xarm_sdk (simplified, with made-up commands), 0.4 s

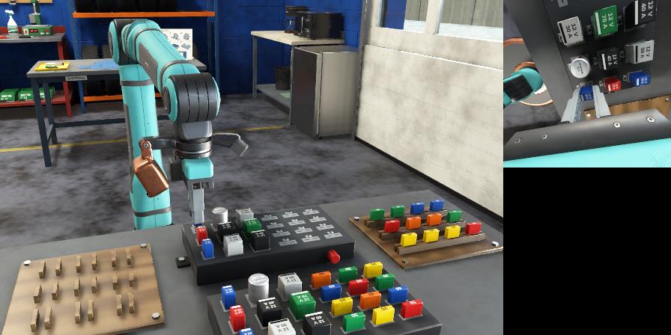R 498 80 68, 0 0 -100, 100 7 0, 22. Camera 1283 1 460, -91 22 -36, 23 97 0
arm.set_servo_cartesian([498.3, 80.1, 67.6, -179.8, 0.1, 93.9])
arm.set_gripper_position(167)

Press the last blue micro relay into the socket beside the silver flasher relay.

arm.set_servo_cartesian([497.9, 80.5, 50.2, -179.9, 0.1, 93.9])
arm.set_gripper_position(0)
